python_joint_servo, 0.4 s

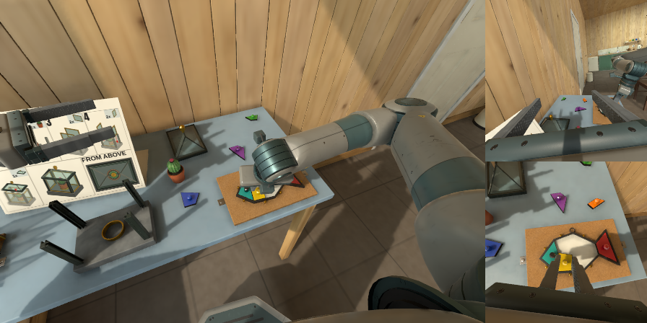R joints 75 38 -93 140 -129 99 109, 479 -157 60, 39 -6 -92, -15 -99 0, 28. L joints 26 54 -9 120 -73 48 -32, 587 215 312, 46 -88 -14, -89 -46 -1, 128. Torso joints 637. Camera 131 -18 600, 64 -16 -75, -24 -97 0
right.servo_j([1.314, 0.666, -1.616, 2.446, -2.243, 1.733, 1.895])
right.gripper.move(0.028)
left.servo_j([0.459, 0.944, -0.162, 2.094, -1.274, 0.839, -0.559])
left.gripper.move(0.128)
torso.move(0.637)

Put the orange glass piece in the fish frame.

right.servo_j([1.428, 0.811, -1.566, 2.278, -2.107, 1.533, 1.509])
left.servo_j([0.463, 0.945, -0.163, 2.094, -1.274, 0.840, -0.556])
torso.move(0.635)
